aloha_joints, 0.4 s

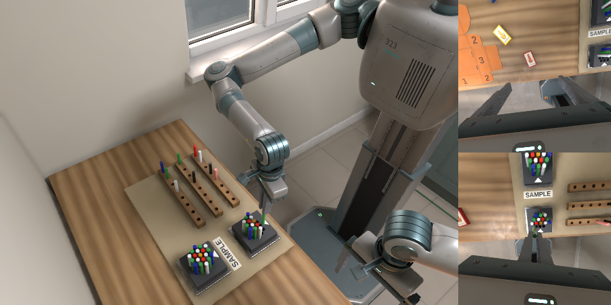R joints 68 23 -82 106 70 -95 93, 534 -46 203, -1 -1 -100, -21 -98 1, 11. L joints 76 55 -83 117 -99 90 -119, 529 295 272, 0 0 -100, 0 -100 0, 128. Torso joints 945. Base. Camera 944 355 1049, -39 -56 -73, -82 58 -1
[1.328, 0.966, -1.446, 2.041, -1.729, 1.564, -2.074, 1.00, 1.179, 0.395, -1.435, 1.850, 1.222, -1.653, 1.630, 0.08, 0.945, 0.000, 0.000, 0.000]

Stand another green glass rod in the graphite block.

[1.327, 0.966, -1.446, 2.041, -1.730, 1.563, -2.074, 1.00, 1.114, 0.389, -1.496, 1.782, 1.140, -1.564, 1.592, 0.00, 0.946, 0.000, 0.000, 0.000]
